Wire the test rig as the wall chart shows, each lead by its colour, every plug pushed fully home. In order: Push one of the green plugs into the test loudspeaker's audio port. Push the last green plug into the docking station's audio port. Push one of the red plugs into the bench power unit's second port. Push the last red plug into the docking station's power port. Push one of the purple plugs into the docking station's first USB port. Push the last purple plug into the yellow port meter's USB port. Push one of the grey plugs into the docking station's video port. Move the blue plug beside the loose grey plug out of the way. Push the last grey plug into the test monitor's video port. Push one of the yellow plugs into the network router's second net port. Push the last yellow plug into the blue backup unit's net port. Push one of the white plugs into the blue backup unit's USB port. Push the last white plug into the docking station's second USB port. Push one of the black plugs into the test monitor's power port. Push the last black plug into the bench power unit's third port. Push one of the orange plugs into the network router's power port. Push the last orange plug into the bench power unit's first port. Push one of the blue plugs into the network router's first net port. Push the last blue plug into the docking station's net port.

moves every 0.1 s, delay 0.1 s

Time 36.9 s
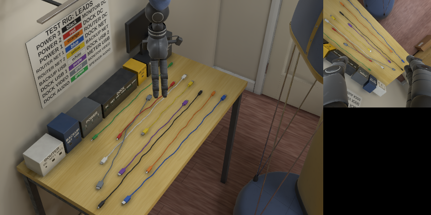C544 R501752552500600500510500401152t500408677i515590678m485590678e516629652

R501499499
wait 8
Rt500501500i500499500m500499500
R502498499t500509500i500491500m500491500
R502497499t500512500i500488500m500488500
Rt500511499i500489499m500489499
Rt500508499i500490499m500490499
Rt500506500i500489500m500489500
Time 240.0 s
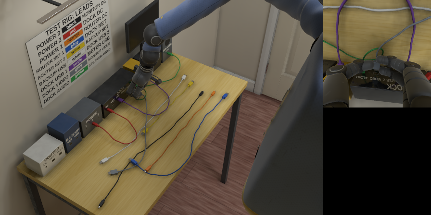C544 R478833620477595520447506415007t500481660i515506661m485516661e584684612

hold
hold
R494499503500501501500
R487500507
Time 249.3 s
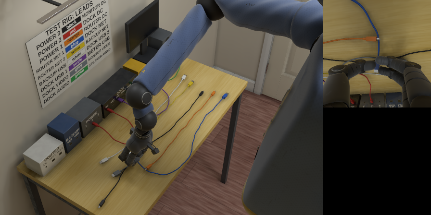C544 R479834525482597517431500427000t500488657i515505657m485510659e551702590

Rt500504499i500498500m500497500
hold
Rt500503499i500497500m500498500
R500496499t500501499i500499500m500500499
R500492499t500494501i500507501m500507501
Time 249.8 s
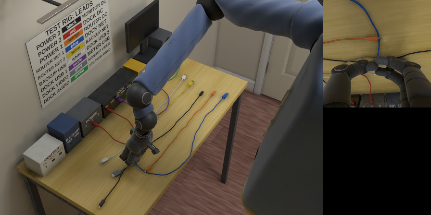C544 R479834525482597517431500427000t500491656i515504658m485505658e551702590

R500491498t500486504i500512501m500515502
Rt500485502i500518501m500517502
Ri500513501
Ri500508501
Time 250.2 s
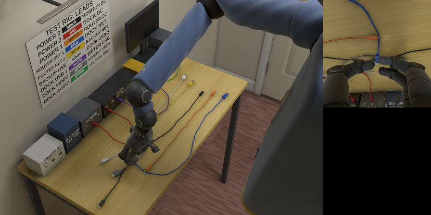C544 R479832525482597517431500427014t500480659i515515659m485517659e551701591

R501498499
hold
hold
R497512500500503500500
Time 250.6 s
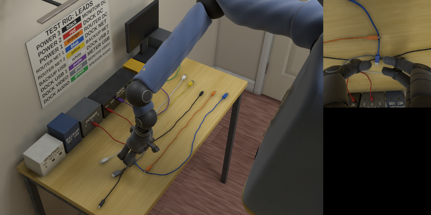C544 R479831525482597517431500427025t500475658i515523660m485523660e551701591

R494524502500505500500e498515493
R496523501e498513494
R499514500500501500500
R501507499
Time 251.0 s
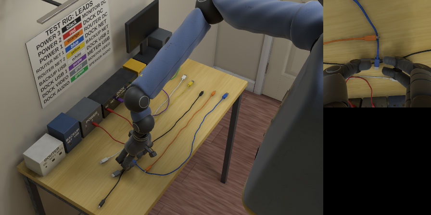C544 R478839526483597518428500430026t500475659i515523660m485523660e550705588

R501502499
R501500498
hold
Rt500506500i500496500m500496500
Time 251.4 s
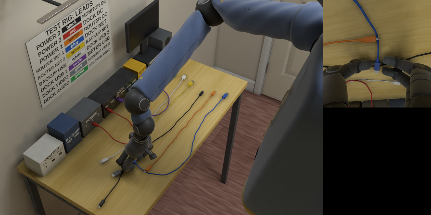C544 R478842526483597518428500431026t500475659i515523660m485523660e550707588

R500499499i500495500m500495500
Rt500505500i500495500
Rt500503500i500495500m500495500
Rt500503500i500495500m500495500
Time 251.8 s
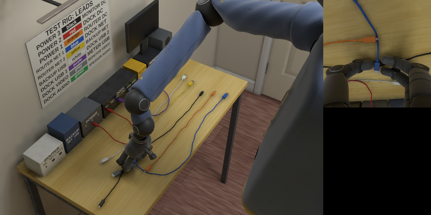C544 R478842526483597518428500431016t500481659i515519660m485519660e550707588

Rt500503500i500495500m500495500
Rt500503500i500495500m500495500
Rt500499500i500495500m500495500
Ri500495500m500501500
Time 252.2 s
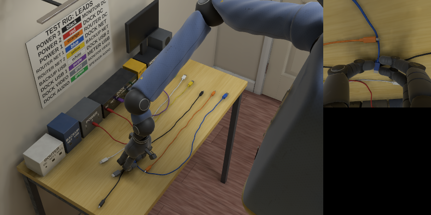C544 R478842526483597518428500431008t500483659i515513660m485514660e550707588

Ri500495500
Ri500495500
Ri500495500
Rt500502500i500499500m500499500
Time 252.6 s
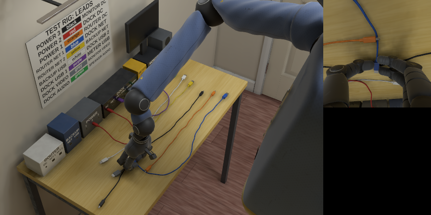C544 R478842526483597518428500431007t500482659i515508661m485515660e550707588

Rt500505498i500498498m500497499
Ri500498498
R500496499i500497498m500497499
R500493499
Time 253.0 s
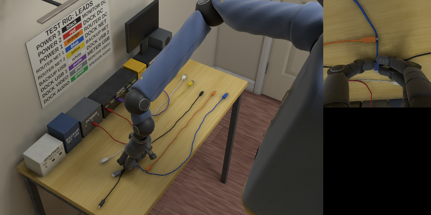C544 R478842526483597518428500431005t500483658i515508661m485514660e550707588

R500489499
R501486499
R501485499
R500486499
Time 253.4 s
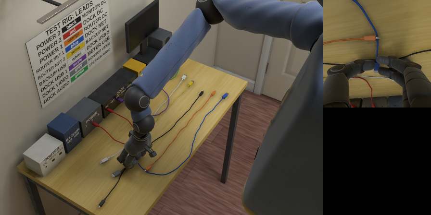C544 R478838526483597518428500431004t500484658i515508661m485514660e551705589

R500491499
hold
hold
hold
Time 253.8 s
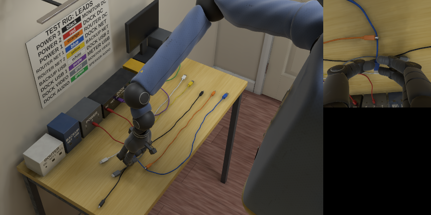C544 R478834526483597518428500431004t500484658i515508661m485513660e551703590

hold
hold
R499498492500492500500
R498498486500485500500e498495500
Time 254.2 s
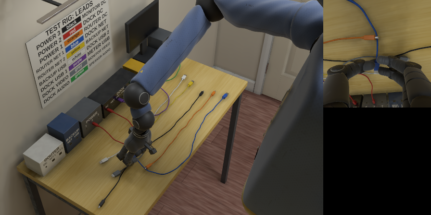C544 R478834526483597518428500431004t500484658i515508661m485513660e551703590

R498497482500482500500t500504499i500496498m500497499e496494499
R498497480500482500500t500505498e497496499
R499497479500482501500i500495497m500496498e497497498
R500497479500482501500t500506497i500494496m500495497
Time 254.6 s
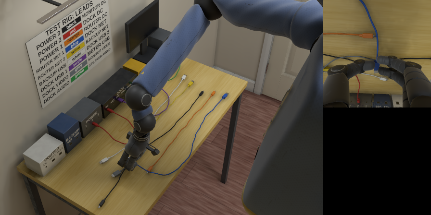C544 R476834519479597513448500415004t500484659i515508661m485514660e548701589

R501497479500482500500t500507497i500493496m500494497
R502497480500482500500t500507496
R503498480500482500500i500493496
R504499480499483500500
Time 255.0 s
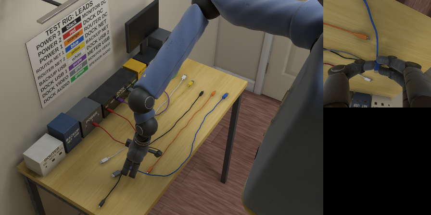C544 R476833510476597507473500404004t500484659i515507661m485514660e546700588

R505498480499483500500e498496500
R505498480500482500500t500507496e496495499
R505498480500482500500e497498498
R506499480500482500500m500493497e498498499
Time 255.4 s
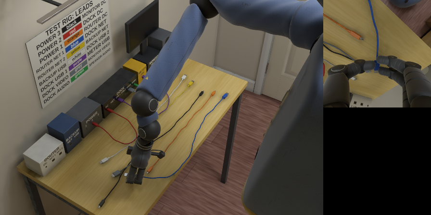C544 R478833502475597500500500400004t500484659i515507661m485514660e544698587

R507499480500482500500e497497499
R506499480499482500500e496496498
R506499480499482500500t500506497m500494497
R505500480500483500500i500494496m500495497
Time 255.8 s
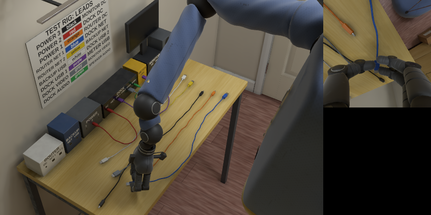C544 R480833493476597493528500404004t500484659i515507661m485514661e542697585

R504502480500483500500t500505498i500495497m500495498
R503504481500482500500t500504498m500496498
R500509485500482500500e493502493
R497513489499482500500t500505498e493501493
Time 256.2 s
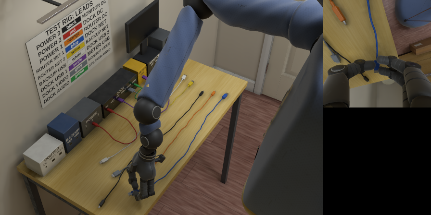C544 R482835484479597487553500415004t500484659i515508661m485514661e538697582

R498513493499482500500t500506497i500494496m500495497
R498511497500484501500
R500508498500490501500t500507497i500493496m500494497
R500505499t500507496
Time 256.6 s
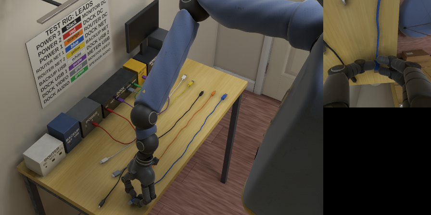C544 R481841481483597482573500432004t500484659i515508661m485514661e535697579

Rt500503497i500498497m500497498
Rt500496500i500508498m500504499
Rt500491501i500514498m500509499
Rt500490502i500514500m500510500
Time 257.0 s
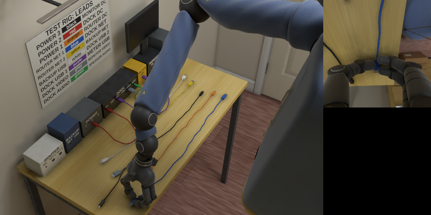C544 R481842481483597481575500434005t500484658i515510660m485514660e535698579

Rt500494500m500506500
hold
Rt500500499i500501500
hold
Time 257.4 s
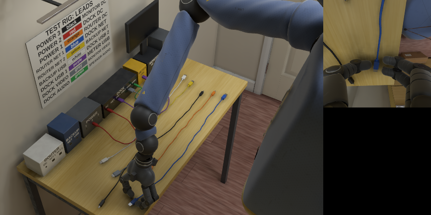C544 R481842481483597481575500434025t500475658i515523660m485523660e536698579

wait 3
R500498498
R500493498
R501488499
R501483499
R499480500
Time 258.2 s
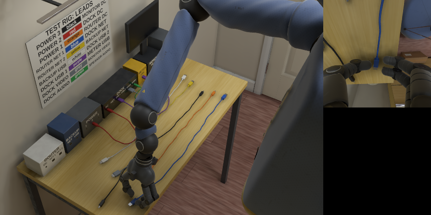C544 R481840481483597481575500434025t500475658i515523660m485523660e536696580

R495478502e498483503
R492479504500500499500
R494487503
R498495501
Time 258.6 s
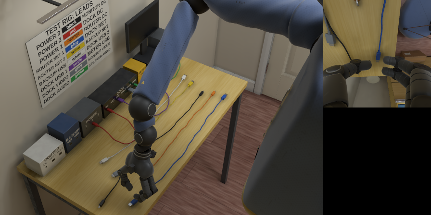C544 R479831482483597481575500434025t500475658i515523660m485523660e535689581

hold
hold
R494500504503495497500
R487501510505490495500
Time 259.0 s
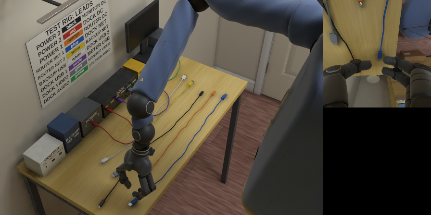C544 R479830483485597481576499435025t500475658i515523660m485523660e535689581

R482502514506488494500
R482503516507488494500
R482504517507488494500e477487477
R482505517507488495500e477490475
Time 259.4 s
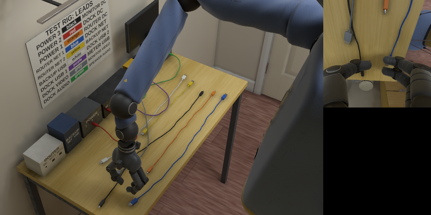C544 R471832491496599488586497450025t500475658i515523660m485523660e527684574

R483507516508488495500e482503477
R485511514507488496500e487515480
R488516510505493498500e492518485
R492519507502498499500e495517489
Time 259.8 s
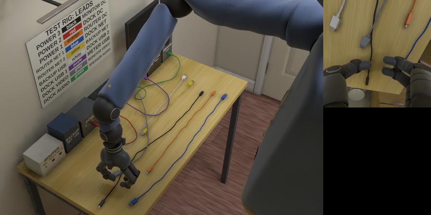C544 R464836498505600497594495465025t500475658i515523660m485523660e519684565

R497517503
R499512500
R500507499
R501504498
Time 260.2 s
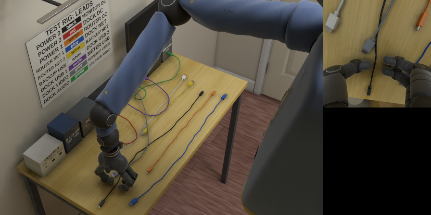C544 R463843500506600498594494466025t500475658i515523660m485523660e518689562

R507501496
R514499494
R518499493
R517499493
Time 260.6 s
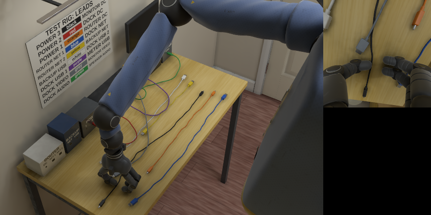C544 R467844498505600498594495466025t500475658i515523660m485523660e519690563

R517499493
R517499493t500500501
R517499493
R515499493e501499502
